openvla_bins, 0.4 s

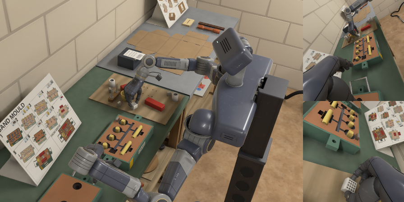R -94 13 1942, -6 79 61, -68 42 -60, 14, tips 15 25 124, 16 65 125, 7 43 71, -10 40 63, -21 40 57. L -198 241 1374, -5 67 74, -8 74 -67, 96, tips 15 12 123, 21 -106 124, 4 -106 125, -13 -107 122, -28 -104 102. Base. Camera 2109, 7 -79 -61

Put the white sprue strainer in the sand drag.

121 125 73 129 121 122 0 128 128 128 128 127 128 128 128 126 128 128 126 128 128 126 128 128 128 128 128 128 255 128 128 128 128 128 128 128 128 128 128 128 128 128 128 128 128 128 128
